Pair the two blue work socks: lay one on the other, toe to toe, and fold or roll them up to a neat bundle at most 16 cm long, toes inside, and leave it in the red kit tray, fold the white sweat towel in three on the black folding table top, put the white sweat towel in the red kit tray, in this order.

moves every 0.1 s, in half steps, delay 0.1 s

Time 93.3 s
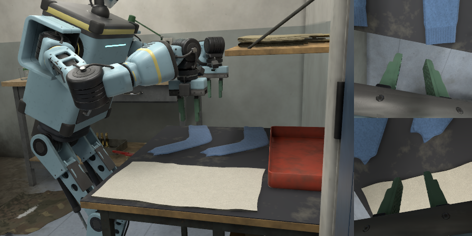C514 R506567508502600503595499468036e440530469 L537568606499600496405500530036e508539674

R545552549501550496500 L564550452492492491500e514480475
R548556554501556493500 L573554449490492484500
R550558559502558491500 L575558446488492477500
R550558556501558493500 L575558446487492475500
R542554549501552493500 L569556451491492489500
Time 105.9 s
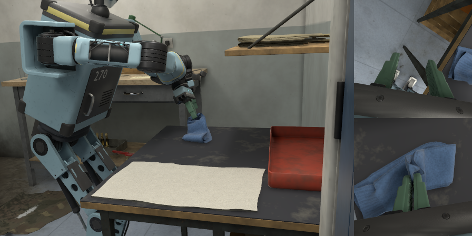C514 R514585581538583459467470410005e478517529 L516585638524596487502486401045e474551714

R510556516493482502500
R504532511496488502500
R502508513500496500516
R502498513
R502498513500500500530
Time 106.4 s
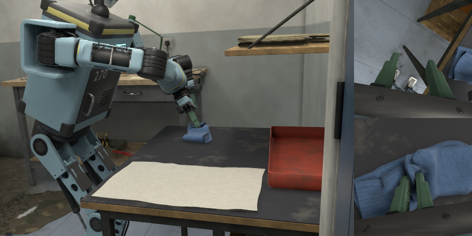C514 R517594585541581459477466409019e477523537 L516585638524596487502486401045e474551714

R502498513
R502494513
R503478515e504482511
R500462513500496503500 L500500497
R483462480501482508500 L499500489
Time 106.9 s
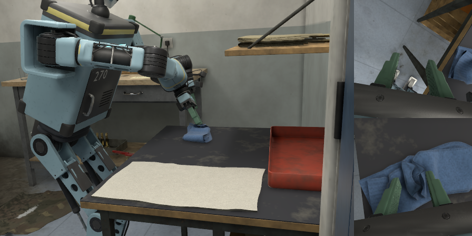C514 R517591589541581459478465409042e477522540 L516585638524596487502486401045e474551714

R465470439501468514500 L498502480
R455476414503460518500e493460376 L501502474
R452476409503458518500e482456374 L502502476
R450478410502460520500e470460375 L501504477
R449480412500460521500e459462378 L498504477
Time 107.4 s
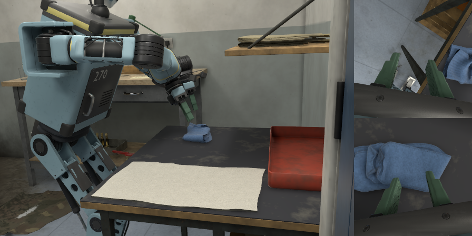C514 R507583571540588474513466407042e476512516 L517586633524596487502486401045e476554709

R448480410502458520500e447462381 L500504476
R449478409502460520500 L501502474
R449482409502460520500 L499504470503500500500
R448486410502458520500 L500504466506500500500
R446490409500458521500 L501506462506500500500
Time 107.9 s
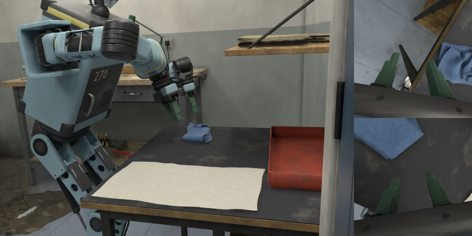C514 R495578549532594488549473417042e461502484 L516587626525596488502487401045e479559702

R447490408500460521500e400476417 L501504459507500501500e527512450
R447490408502460520500e395478426 L501504456508500499500e536502449
R447492408500458518500e391488436 L499504455508500499500e539492452
R447494408500458518500e392496447 L499506455507500501500e539488454
R449492409502458520500e398500460 L501504456507500501500e537484453
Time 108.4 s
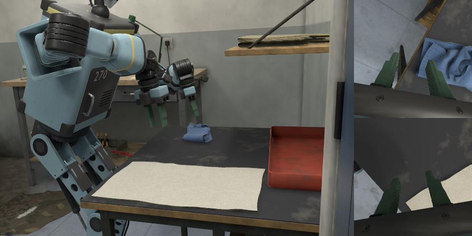C514 R478575522514599500584488446042e433498462 L517588613525597495502495400045e488561688

R452494417500462518500e411504471 L500504460507500501500e534482458
R461494432500470516500e432504481 L500502469507500501500e529482467
R477496462499482510500 L502504483e518488482
R493498486 L500502494
hold
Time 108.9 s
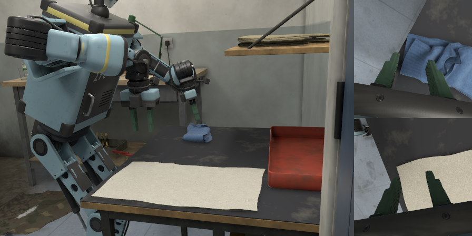C514 R469573505501600504595500470042e412498454 L517589605524597501502500400045e496557679

R502500501
L500504500498500499500
L500522497493500499500
L501542496487500500500
L503548497490500499500
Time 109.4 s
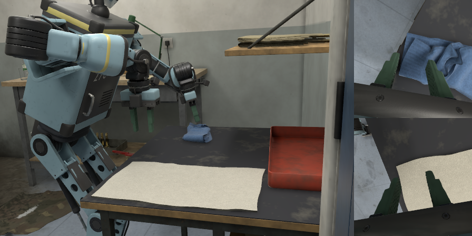C514 R469573505501600503595500470042e412498454 L517593605524597497502496400045e495557680

L501540498
L498524496
L499508492500500500490
L499508489
L501508490499500502490
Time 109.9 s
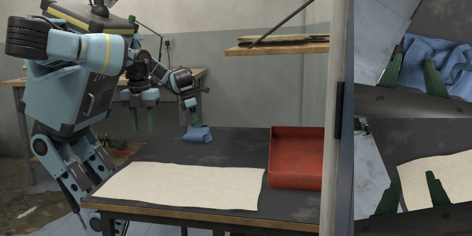C514 R469573505501600503595500470042e412498454 L517599604525597494502494400035e492560682

L501506490499500502490
L498508493500500500490
L499508492500500500490
L500508494502500501492
L499508492502500501493
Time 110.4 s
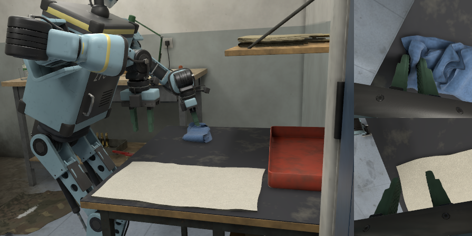C514 R469573505501600503595500470042e412498454 L517599601525597493502492400010e492561680

L499508492502500501495
hold
L498506496502502501500
L498488493506502500500
L497468485510502501500e523484467
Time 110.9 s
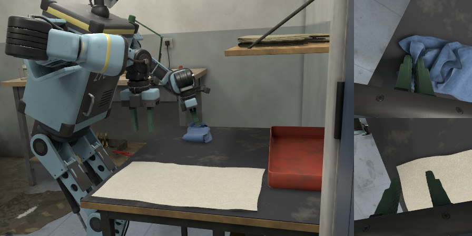C514 R469573505501600503595500470042e412498454 L517598600525597494502493400006e492561678

L499448470513504500500e544464448
L498438456517504499500e557444430
L497440442517504499500e560430414
L499446428517504499500e555420405
L497462421516504500500e543418397
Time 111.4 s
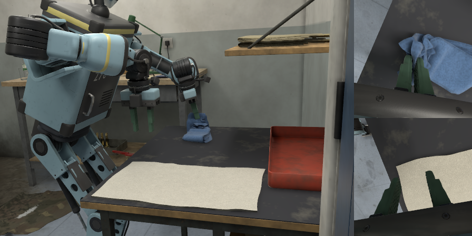C514 R469573505501600503595500470042e412498454 L517584589525597506498507400006e504550663

L495474414516504500500e529416393
L495490411518504500500e513420387
L496504412518504500500e497428387
L497526424517504499500e482454395
L496542436516504500500e467488409
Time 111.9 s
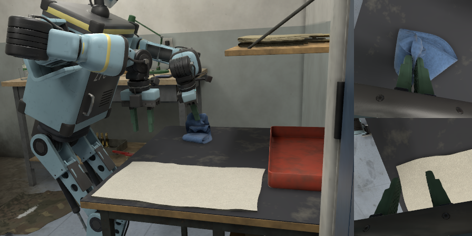C514 R469573505501600503595500470042e412498454 L516581565526594522495524403006e510528632

L498548456514504502500
L500544476511504499500
L499528486506502500500
L499508486500502500518
L497500485500500500500
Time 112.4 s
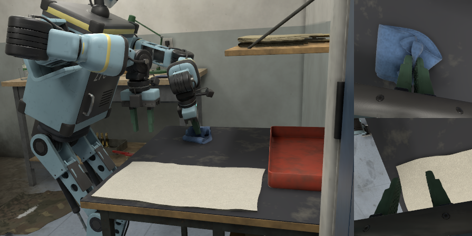C514 R469573505501600503595500470042e412498454 L516591556527591531493534406009e502528615

L499500486500500500532
L497498485
L497494485
L497478482
L499462483499506502500
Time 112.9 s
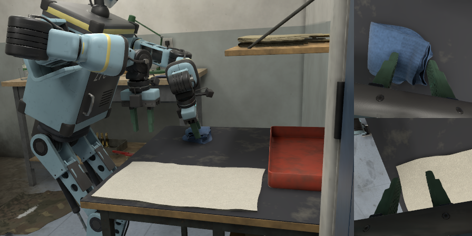C514 R469573505501600503595500470042e412498454 L515589552527591531493534406048e500528611

L502456504497536510500
L505460531493566518504e553472577
L507468551492578519500e559474600
L504478556493578520523e549482605
L501488551493576520500e536490599
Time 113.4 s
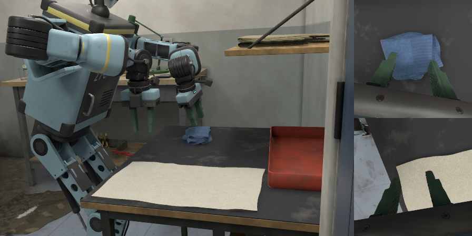C514 R469573505501600503595500470042e412498454 L516579558526596513446526420059e508522623

L501494545492574519526e526496593
L499500547493572520500e517502588
L500504550493572520525e511504586
L498506548492570519500e505504580
L498506546493564518500e501506569
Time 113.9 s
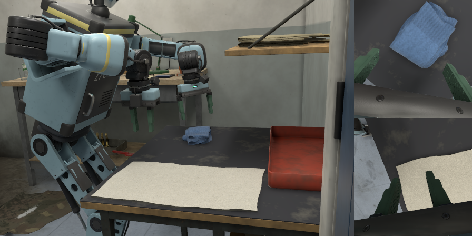C514 R469573505501600503595500470042e412498454 L516579571509599493404507474110e515521649

L499502528495542512500e500502540
L499502510
L500500500
hold
L500502500498500499500
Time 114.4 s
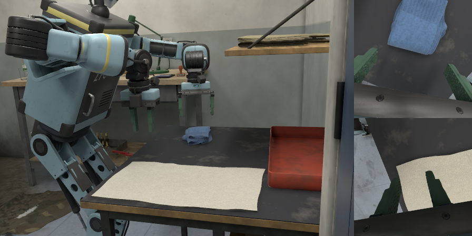C514 R469573505501600503595500470042e412498454 L515579576500599489400500498110e515521659

L499514489487506500500
L498530475472514502500
L496540468463518503500
L495542469465518501500
L497546476476510500500
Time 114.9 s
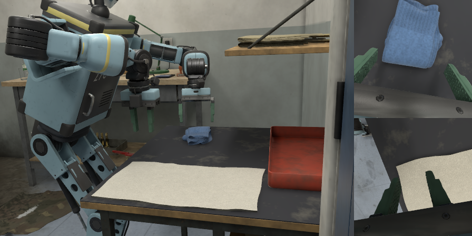C514 R469573505501600503595500470042e412498454 L515586571497595469400499509110e513528663

L499550483
L498546490
L498536496500500500500
L500522500
hold
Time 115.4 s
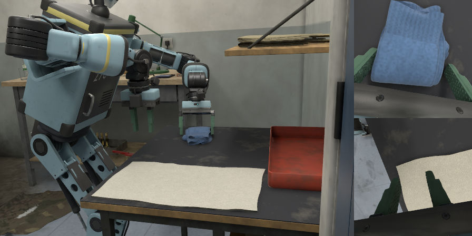C514 R469573505501600503595500470042e412498454 L514597568496593463401500512110e511536664

hold
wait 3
L500500500500500500460
L500500500500500500460
L500500500500500500460
L500500500500500500490
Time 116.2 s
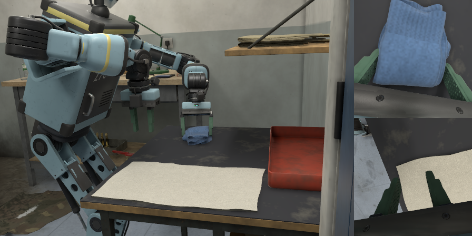C514 R469573505501600503595500470042e412498454 L514598568496593463401500512089e510537664

L500500500500500500490
L500500500500500500490
L500500500500500500490
L500500500500500500490
L500500500500500500490
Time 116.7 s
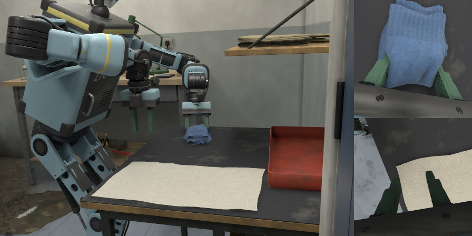C514 R469573505501600503595500470042e412498454 L514598568496593463401500512062e510537664

L500500500500500500490
L500500500500500500490
L500500500500500500490
L500502500500500500490
L500502500500500500490
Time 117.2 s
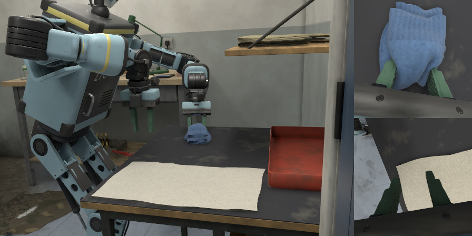C514 R469573505501600503595500470042e412498454 L514598568496593462401500512042e510537664

L499502502502500501490
L497502500502500501490
L498502499500500500490
L498502499500500500490
L499504502500500500490
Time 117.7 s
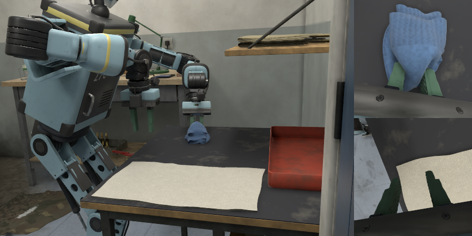C514 R469573505501600503595500470042e412498454 L514597567496593462401500512020e510537664

hold
L499494502
L499474502e508480499
R500500506 L505458504500492500492
R503500515 L515454510498476499500
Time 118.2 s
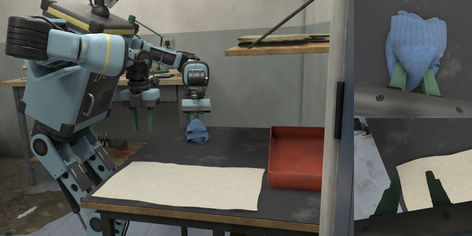C514 R469573505501600503595500470042e412498454 L514595568496593462401500512018e511535664

R505500525 L523460520495454496504
R507500535 L532464527493434496500
R507500541 L536468531491422495500
R508500543 L540470534491418495500
R508500543e545488518 L540472537491418495500
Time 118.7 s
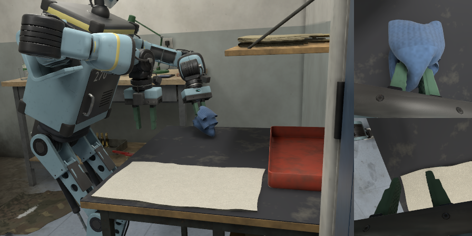C514 R470573512501600503595500470042e419498456 L521584573518590461406503465017e511533672

R509500545 L540470539490418494500
R509500545 L538470538491418492504
R506502542 L534474540491420495500
R505500534 L526476531493436496500e506502484
L513490516497468497500
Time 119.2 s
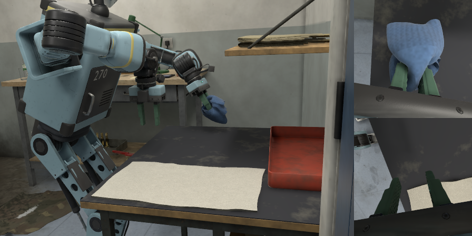C514 R473573525501600503595500470042e431496461 L532575585549585481463500407016e509535672

hold
L500498500500498500500
R500500500
hold
hold
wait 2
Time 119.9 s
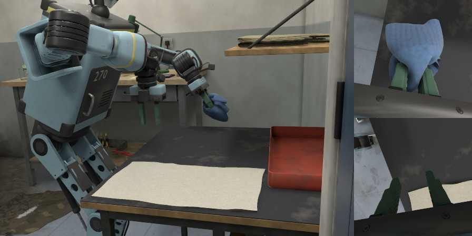C514 R473573526501600503595500470042e433496462 L533574586551585484471500404016e510535671

B500499500
B501497500
B502494500
B502490501
B503486501
B503482500
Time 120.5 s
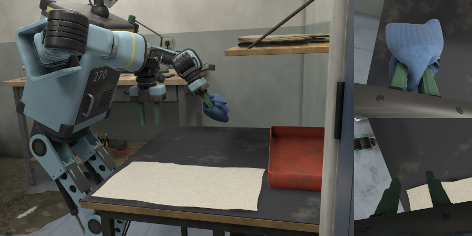C514 R473573523501600503595500470042e433496459 L533575583551585484471500404016e510535669

B504479500
B505477501
B506474501
B506472501
L500500497 B506469501
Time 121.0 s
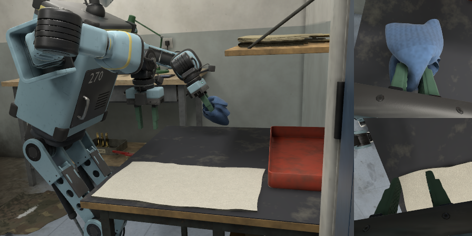C514 R472573511501600503595500470042e432496447 L531575571551585484471500404016e509535657

B507467501
B507465500
B507464500
B508463501
B508462501
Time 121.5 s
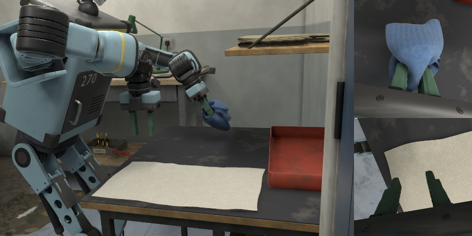C514 R470573491501600503596500471042e431496429 L530575551551585485471500404016e507535638

B508462501
B508462501
B508462501
B508463501
B508464501
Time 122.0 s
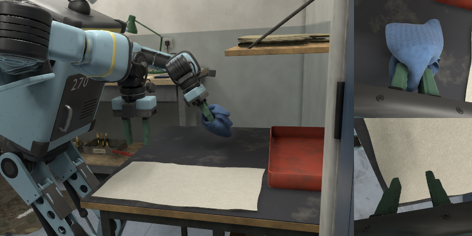C514 R468573470501600503596500471042e429496408 L528574531551585485472500404016e504535617

B507465501
B507466501
B507468501
B506470501
B505473501
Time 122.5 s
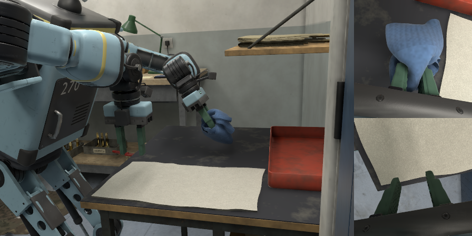C514 R467573453501600503596500471042e428496388 L526574514551585485472500404016e503535598

B505476500
B505479500
B504482500
B503485501
B502489501
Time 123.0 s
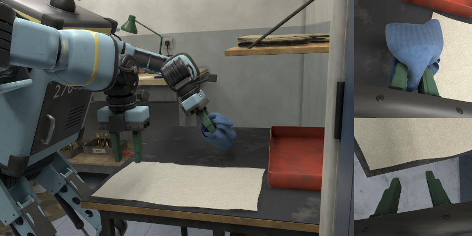C514 R466573439501600503596500471042e427496375 L525575500551585485472500404016e501535585

B502492500
hold
hold
hold
hold
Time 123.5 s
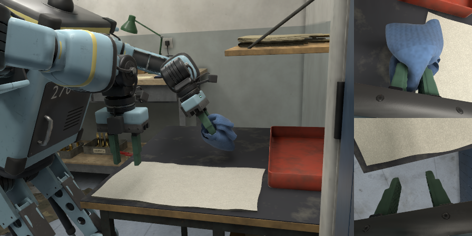C514 R466573437501600503596500471042e427496372 L525575497551585485472500404016e501535582

hold
hold
L528500516500500497500
L558498534498500496500
L577496548498498493500
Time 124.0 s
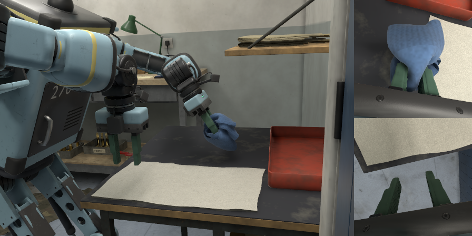C514 R466573437501600503596500471042e427496372 L529575500552584485472500404016e501535583

L586496553497498492500
L591498554497500492500e491482548
L591498554498500490500e492482540
L592496552498498490500e491488532
L592496552496498489500e491492526
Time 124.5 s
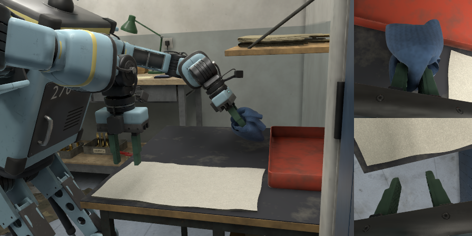C514 R466573437501600503596500471042e427496372 L553574514558580484472500404016e498531596

L595498549495498485500e492496522
L596502545493500481500e493502515
L597506541496500486500e501500498
L599506538
L599510532498498496500
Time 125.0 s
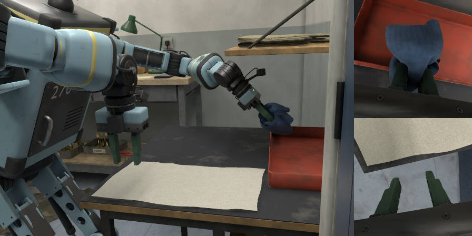C514 R466573437501600503596500471042e427496372 L579574527567572481473500404016e497529600

L593514530498498493500
L568536519500500500500
L543554508502500510500
L521566500504500517500
L508566497506500521500
